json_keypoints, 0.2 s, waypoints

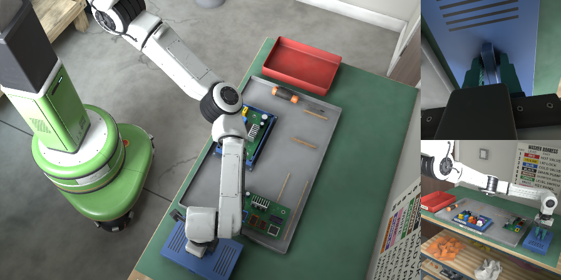R 667 -458 48, 0 0 -100, -22 -97 0, 27. Base. Camera 770 -750 1187, -13 49 -86, 97 24 -1
{"arm": {"points": [667.3, -458.4, 167.6, 672.4, -435.2, 47.6, 661.8, -481.4, 47.6]}, "base": [0.0, 0.0, 0.000]}

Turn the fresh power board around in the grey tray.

{"arm": {"points": [667.1, -458.7, 167.7, 673.3, -431.4, 47.7, 660.8, -485.6, 47.6]}, "base": [0.2, -0.2, 0.000]}
